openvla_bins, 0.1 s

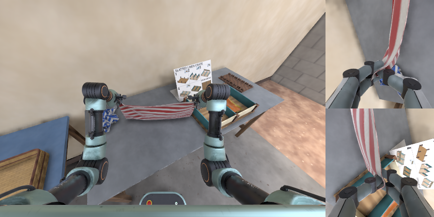R 201 -38 669, -7 12 99, 0 -99 12, 0, tips 0 -3 145, 12 4 148, -12 0 146. L -268 -40 668, 0 13 99, 0 99 -13, 0, tips 0 2 143, 12 -1 146, -12 -1 146. Base. Head 0 48. Camera 735, 0 -67 -74

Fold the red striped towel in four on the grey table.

128 131 127 127 128 129 0 128 128 128 128 128 128 128 128 128 128 131 127 127 128 128 0 128 128 128 128 128 128 128 128 128 128 128 128 128 128
